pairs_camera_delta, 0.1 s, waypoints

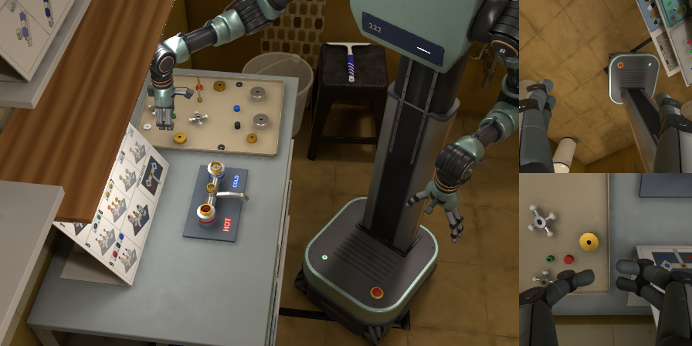R -266 -152 1809, 1 65 76, -8 76 -65, 24, tips 0 -21 130, 12 20 131, -12 19 131. L 460 123 1629, 0 63 77, -72 -54 44, 126, tips 0 75 145, 12 -74 147, -12 -74 147. Base. Camera 2244, -1 -65 -76

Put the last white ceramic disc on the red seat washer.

R: position x=-56 y=-43 z=+32 rotation rx=+0.0 ry=-5.1 rz=-5.6 thumb thumb_x=+0 thumb_y=+0 thumb_z=+0 index index_x=+0 index_y=+0 index_z=+0 middle middle_x=+0 middle_y=+1 middle_z=+0 | L: position x=+0 y=+0 z=+0 rotation rx=-0.4 ry=+0.0 rz=-0.4 | base forward=+0 left=+0 turn_left=+0.0
